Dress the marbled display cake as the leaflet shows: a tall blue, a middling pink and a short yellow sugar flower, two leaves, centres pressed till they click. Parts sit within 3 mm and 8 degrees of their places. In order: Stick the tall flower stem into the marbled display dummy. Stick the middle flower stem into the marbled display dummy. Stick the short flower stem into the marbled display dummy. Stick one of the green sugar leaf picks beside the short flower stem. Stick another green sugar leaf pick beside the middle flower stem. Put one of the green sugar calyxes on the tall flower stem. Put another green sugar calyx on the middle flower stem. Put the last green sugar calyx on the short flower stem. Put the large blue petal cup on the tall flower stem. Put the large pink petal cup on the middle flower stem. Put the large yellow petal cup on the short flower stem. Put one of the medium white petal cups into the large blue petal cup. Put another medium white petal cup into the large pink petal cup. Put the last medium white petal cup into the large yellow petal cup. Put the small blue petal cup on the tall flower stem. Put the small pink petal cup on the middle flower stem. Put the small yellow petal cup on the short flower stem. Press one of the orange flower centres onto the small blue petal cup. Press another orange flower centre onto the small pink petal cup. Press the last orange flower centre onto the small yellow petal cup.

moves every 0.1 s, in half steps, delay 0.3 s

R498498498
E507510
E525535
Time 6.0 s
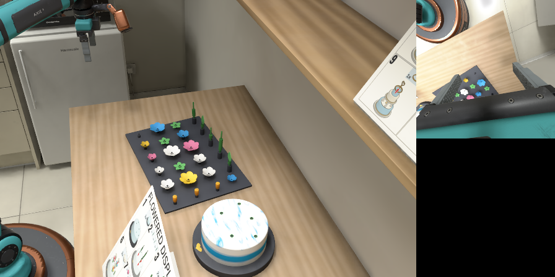C538 R402676589500600500492500600110

E549569
E573602
E588623
E591628
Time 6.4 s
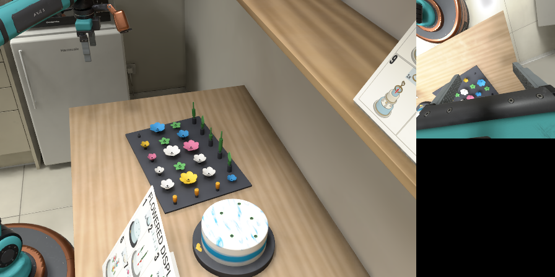C538 R402676589500600500492500600110

E581614
E560584
hold
hold
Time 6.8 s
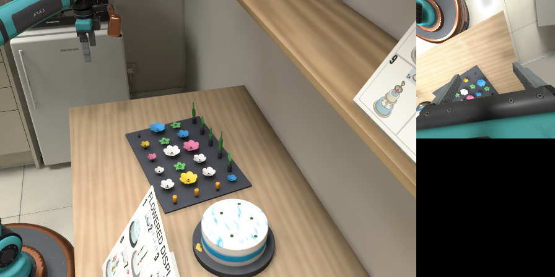C538 R402676589500600500492500600110

hold
hold
hold
hold
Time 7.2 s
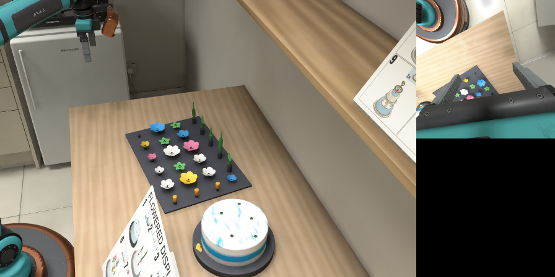C538 R402676589500600500492500600110

hold
R521504486500494500460
R548512474500488500460
R584524459500482500460
R604532449500478500460
R617534444500474498468
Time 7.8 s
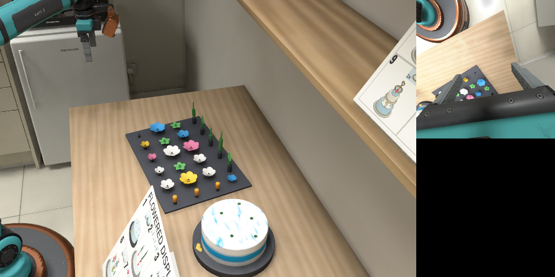C538 R403676588500600500490500600094

R620536441500472498500
R621536440500472498500
R623536441500472498500
R622536441501472498500
